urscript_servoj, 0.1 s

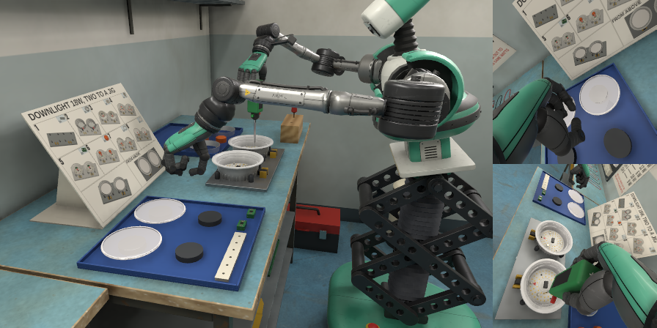R joints 102 38 -68 95 100 -76 -13, 531 -34 999, -2 0 -100, 32 95 0, 36, tips 14 21 124, 21 71 125, 4 72 125, -13 68 121, -27 68 109. L joints 135 82 -119 94 80 -57 25, 575 477 904, 0 0 -100, -98 -18 1, 4, tips 17 -33 106, 18 -61 108, 7 -43 74, -10 -40 66, -21 -39 60. Torso joints 159. Base. Camera 263 1178 1229, 22 -91 -36, -97 -24 0
servoj([1.7850, 0.6608, -1.1785, 1.6601, 1.7525, -1.3266, -0.2232]) # right
rq_move(161) # right
set_thumb([0.014, 0.021, 0.124]) # right
set_index([0.021, 0.071, 0.125]) # right
set_middle([0.004, 0.072, 0.125]) # right
set_ring([-0.013, 0.068, 0.121]) # right
set_little([-0.027, 0.068, 0.109]) # right
servoj([2.3497, 1.4285, -2.0775, 1.6361, 1.3879, -1.0023, 0.4421]) # left
rq_move(244) # left
set_thumb([0.017, -0.033, 0.106]) # left
set_index([0.018, -0.061, 0.108]) # left
set_middle([0.007, -0.043, 0.074]) # left
set_ring([-0.010, -0.040, 0.066]) # left
set_little([-0.021, -0.039, 0.060]) # left
set_torso([0.159])
set_base([0.000, 0.000, 0.0000])

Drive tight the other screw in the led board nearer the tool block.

servoj([1.8070, 0.6422, -1.2039, 1.6584, 1.6652, -1.2900, -0.0715]) # right
rq_move(202) # right
set_thumb([0.018, 0.067, 0.104]) # right
set_index([0.020, 0.044, 0.116]) # right
set_middle([0.004, 0.057, 0.120]) # right
set_ring([-0.011, 0.059, 0.119]) # right
set_little([-0.027, 0.067, 0.109]) # right
servoj([2.3499, 1.4296, -2.0775, 1.6370, 1.3877, -1.0024, 0.4421]) # left
